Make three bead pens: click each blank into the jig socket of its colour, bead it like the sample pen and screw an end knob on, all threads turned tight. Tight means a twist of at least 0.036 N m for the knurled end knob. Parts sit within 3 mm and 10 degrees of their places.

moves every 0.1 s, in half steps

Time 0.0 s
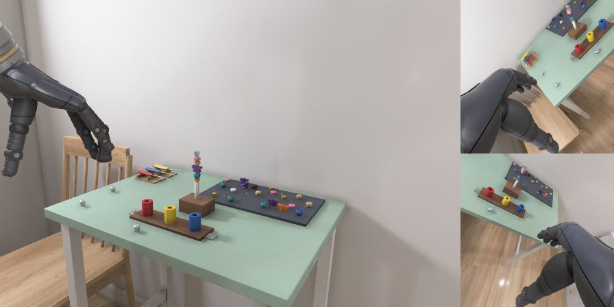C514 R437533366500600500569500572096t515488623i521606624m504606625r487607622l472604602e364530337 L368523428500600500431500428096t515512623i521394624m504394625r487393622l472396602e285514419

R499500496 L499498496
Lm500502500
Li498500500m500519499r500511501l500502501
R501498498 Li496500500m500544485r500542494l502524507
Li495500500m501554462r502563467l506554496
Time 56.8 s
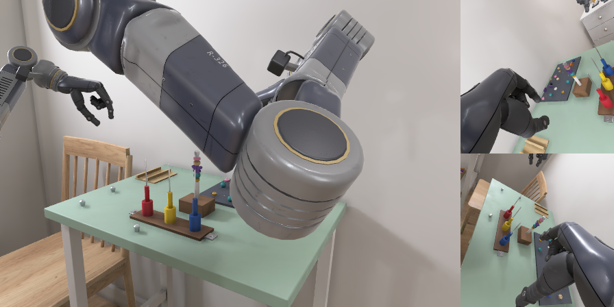C514 R514535406489599513437483576072t515488623i515606624m506544574r490540567l479539559e511520318 L414535475544590504410544493014t515473625i515432626m506456574r490460566l478461560e356556423

Re509508502 Le489514520
R498496499e511512503 Le486518526
Re513512503 Le485520529
Re515514502 Le484522533
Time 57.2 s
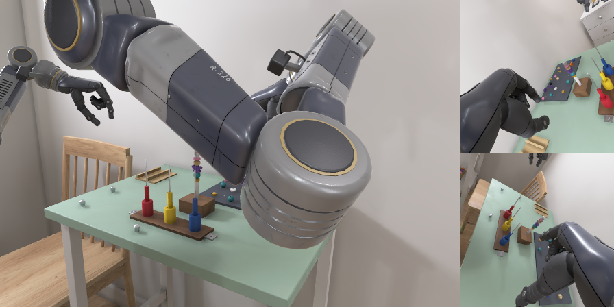C514 R514535406489599513437483576072t515488623i515606624m506544574r490540567l479539559e513522318 L414535475544590504410544493014t515473625i515432626m506456574r490460566l478461560e353559429

Re516514504 Le483522536
Re516516506 Le483522538
Re516516506 Le484522540
Re516516506 Le484520541
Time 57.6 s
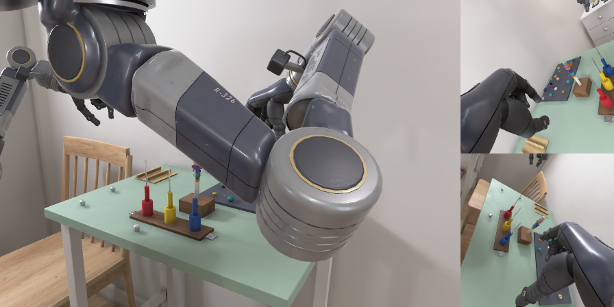C514 R514535406489599513437483576072t515488623i515606624m506544574r490540567l479539559e517525318 L414535475544590504410544493014t515473625i515432626m506456574r490460566l478461560e350564437

Re516516506 Le486518541
Re514514505 Le487516537
R498500499e512512505 Le490514532
Re509510504 L499500498e493512527
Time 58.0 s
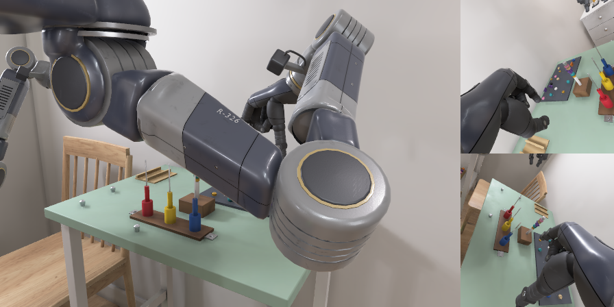C514 R514535406489599513437483576072t515488623i515606624m506544574r490540567l479539559e520529319 L414535475544590504410544492014t515473625i515432626m506456574r490460566l478461560e347567445

Re507508504 Le493510520
R499500498
Re503504503 L498500499e498504507
hold
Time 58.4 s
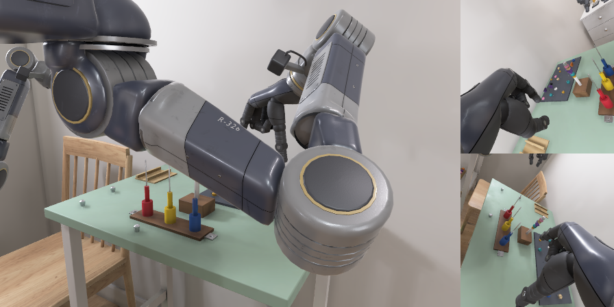C514 R514535406489599513437483576072t515488623i515606624m506544574r490540567l479539559e521530320 L414535475544590504410544493014t515473625i515432626m506456574r490460566l478461560e346569448

hold
R498500501
hold
R498500499
R502506508500504500500t500506502i500494502
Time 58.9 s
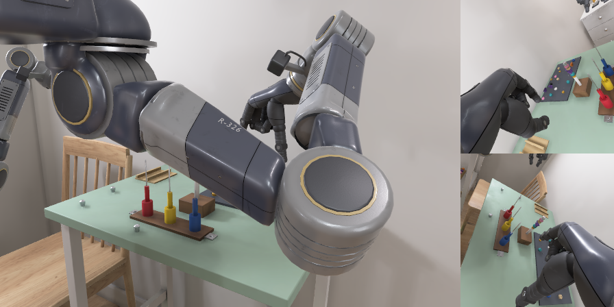C514 R514536407489599513437483576071t515488623i515605624m506544574r490540567l479539559e521530320 L414535475544590504410544493014t515473625i515432626m506456574r490460566l478461560e346569448

R511524534498514501500t500512502i500489502
R520544561496526501500t500511501i500488501e510508522
R527558580496534499500t500510499i500489497e514506527
R531564587495538497500t500508495i500490491
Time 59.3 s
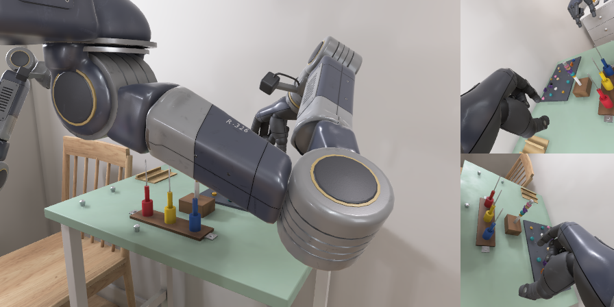C514 R519546421491599512454486588048t515502624i515588624m506544574r490540567l479539559e523531324 L414536475544590504410544492014t515473625i515432626m506456574r490460566l478461560e346569448

R531564591495540497500t500510489i501488483
R531564593496542499500t501511484i501490486
R533566593498542499500t501510487i501490492e517504556
R533566593497540497500t501512492i501490498
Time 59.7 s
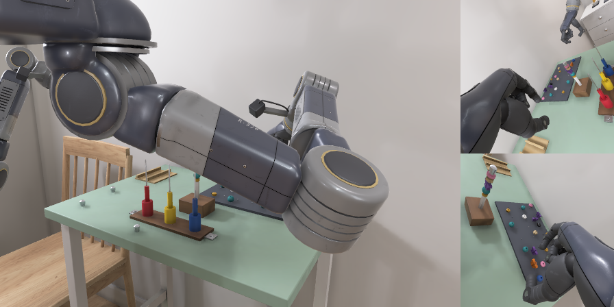C514 R527561441495599509482490598027t517517608i517574608m506544574r490540567l479539559e527533336 L414535475544590504410544493014t515473625i515432626m506456574r490460566l478461560e346569448

R533566591495540497500t500510497i500494499
R531566593495542497500t500504499i500495500
R531566593497542497500e510504582 L498500499
R533564593497542497500i500498500e505502590
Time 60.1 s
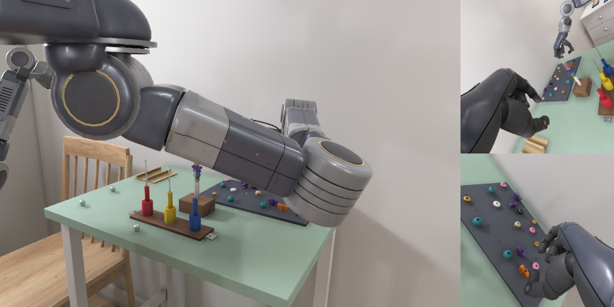C514 R534575461498600506512495599018t517523606i517568608m506544574r490540567l479539559e530534352 L414536475544590504410544493014t515473625i515432626m506456574r490460566l478461560e346569448

R533564593495540497500t500502500e495508599
R530562587496538499500t500503500e488506596
R526552574498534499500t500501500i500499500
R520536553499524496500t501503499i501496498m500500499r500500499l500500499
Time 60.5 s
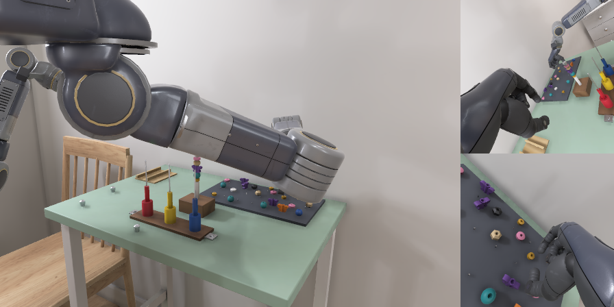C514 R540588478500600502537498593015t517525606i517567608m506544574r490540566l479539559e528535372 L414536476544590504410544492014t515473625i515432626m506456574r490460566l478461560e346569448

R509518525499512498500t501500500i500499500m501500500l500499500
Rt500504499i500497499m500500499r500500499l500500499
R501498498501502498500t500501501i500502501m500500501r500501500l500500501
hold
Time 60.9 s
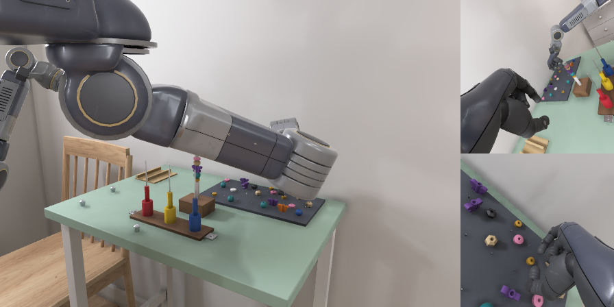C514 R541589480501600502540498592012t517528606i518566607m506543574r490540566l479539559e527535376 L414536475544590504410544493014t515473625i515432626m506456574r490460566l478461560e346569448

hold
R499512504
R500526506r500499500
R501530504
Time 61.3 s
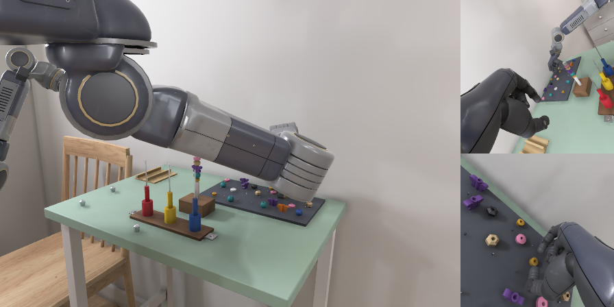C514 R541593481501600502540498592013t517527607i518567608m506543574r490540566l479539560e526537377 L414536475544590504410544493014t515473625i515432626m506456574r490460566l478461560e346569448

R500524500
R499514498
hold
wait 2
Rt500504500i500496500
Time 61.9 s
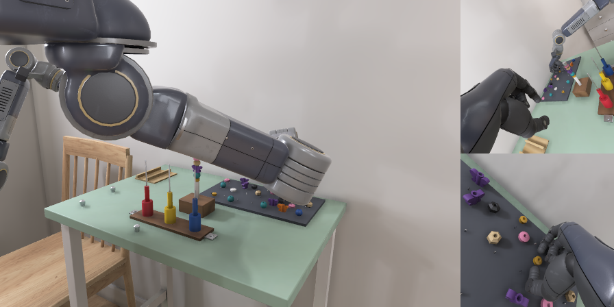C514 R541595481501600502540498592013t517527606i518567608m506543574r490540566l479539560e525538378 L414536475544590504410544493014t515473625i515432626m506456574r490460566l478461560e346569448

Rt500505500i500495500
Ri500495500
Ri500495500
Ri500495500
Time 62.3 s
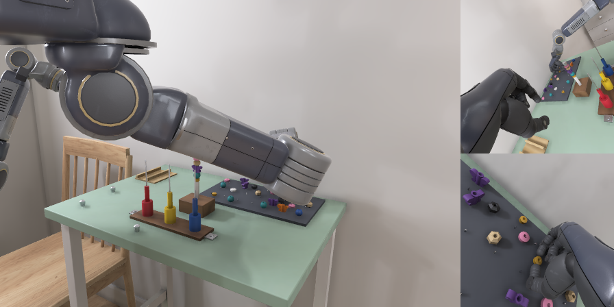C514 R541595482501600502540498592006t517531606i518562608m506543574r490540566l479539560e525538378 L414536475544590504410544493014t515473625i515432626m506456574r490460566l478461560e346569448

Rt501502500i501495500
Rt500503500i500495500
Rt501500500i500499500
Rt500501499i500498499m500500499r500500499l500500499
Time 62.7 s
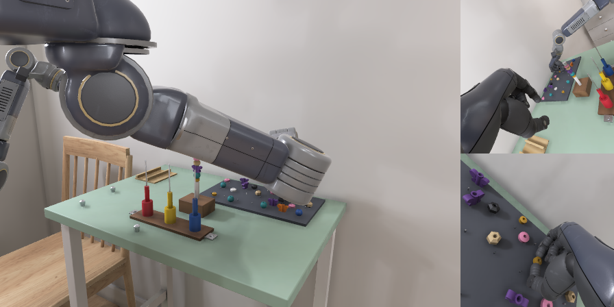C514 R542595482501600502540498592003t517532607i518558608m506543574r490540566l479539560e525538378 L414536475544590504410544493014t515473625i515432626m506456574r490460566l478461560e346569448

Rt501504497i501496497m500500497r500500497l501500497
R499498496t500505497i501495497
R499488496m500500497r500500497l501501497
R497474497t500505499i501494498m500500497r500500497
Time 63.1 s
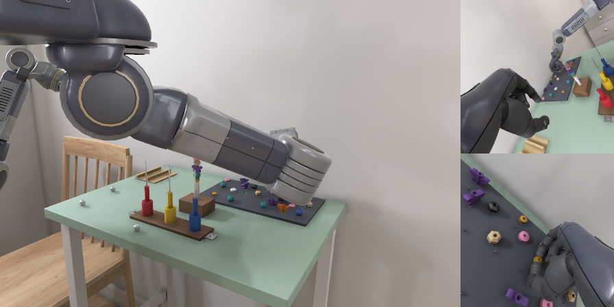C514 R542595481501600502540498592002t518534605i518558607m506544571r490540563l479539557e525538378 L414536475544590504410544492014t515473625i515432626m506456574r490460566l478461560e346569448

R491464496m500500497r500500497l500500498
R481460493i501493497m500500497r500500497l500500498e509480495
R461450486500498500500m500500497r500500497l500500498e513478486
R439438479501496502500e514478482
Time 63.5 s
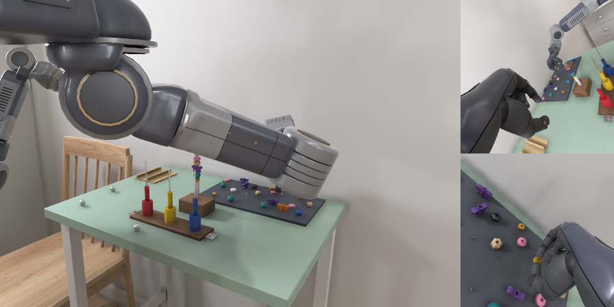C514 R537586480501600502540497592002t518534606i518557608m507544567r490540559l479540554e527534375 L414536475544590504410544493014t515473625i515432626m506456574r490460566l478461560e346569448

R422428473500496500500m500500497r500501498l500501498
R416420471500496500500
R413420469498494501500
R411420470m500501498r500501499l500501499e509466504
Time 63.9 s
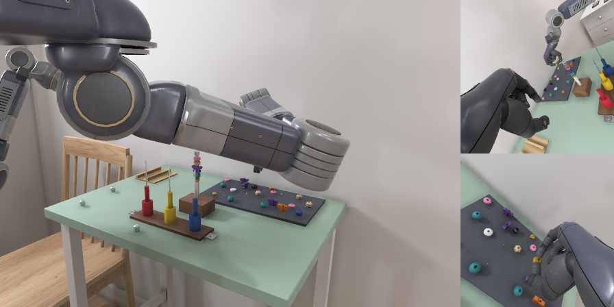C514 R520570474501600503536497593002t518534606i518557608m507544564r490541557l478541552e530530372 L414536475544590504410544493014t515473625i515432626m506456574r490460566l478461560e346569448

R409422470499496502500e507460512
R407426469501494502500e505460517
R400436467500494500500r499501499
R393448464498494501500
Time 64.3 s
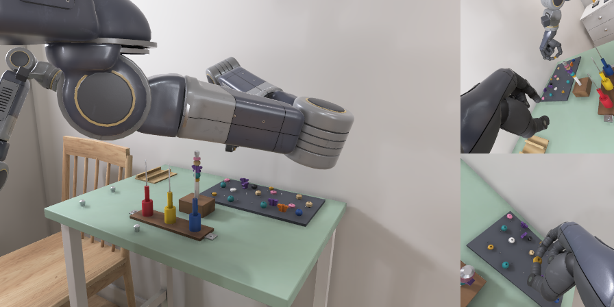C514 R502556468501600503534497594002t518534606i518557608m507545563r490541557l478542551e531522375 L414536475544590504410544493014t515473625i515432626m506456574r490460566l478461560e346569448

R389466463
R386480462498496501500e485480554
R384496463500494500500e482484557
R384506463500494500500
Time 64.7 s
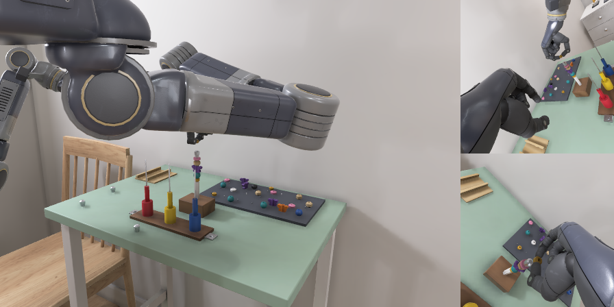C514 R475550460501600503530497595002t518534606i518557608m507545563r490542556l478542551e528518386 L414536476544590504410544493014t515473625i515432626m506456574r490460566l478461560e346569448

R386512462499496502500
R391514463498496501500
R408512467498496501500e455494570
R431506475500496500500
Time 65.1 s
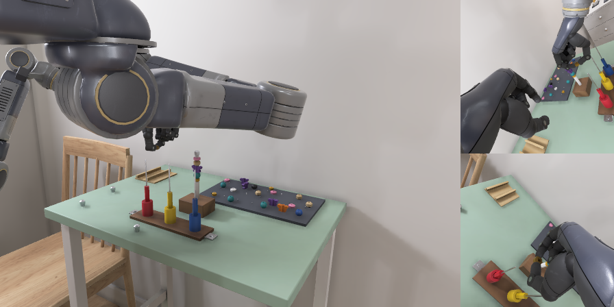C514 R452553452501600502527498596002t518534606i518557608m507545563r490542556l478542551e519517402 L414536476544590504410544492014t515473625i515432626m506456574r490460566l478461560e346569448

R463504485
hold
hold
R501498498
